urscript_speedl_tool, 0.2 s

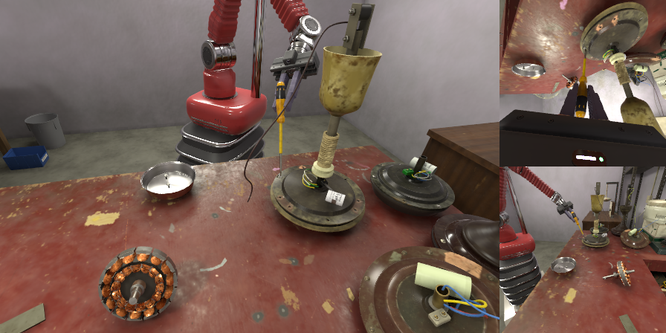R 96 248 652, -28 54 -79, 81 -31 -50, 23. Camera 479, 2 57 82, 100 -4 0

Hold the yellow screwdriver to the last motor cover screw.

speedl(in_tool([0.008, -0.001, 0.005, 0.00, 0.00, 0.00]), a=5)
rq_move(254)
